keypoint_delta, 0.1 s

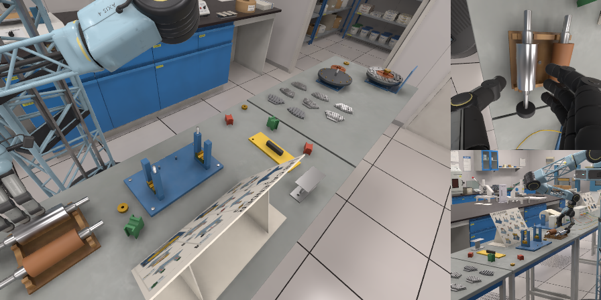R -449 517 269, 22 95 -21, 64 -30 -71, 68, tips 0 -48 176, 30 42 178, 0 43 178, -30 42 178. Camera 626, 7 71 70, 100 -9 0

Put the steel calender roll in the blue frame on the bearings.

R497507496494501498503497496t500502500i500502500m500501500r500502500
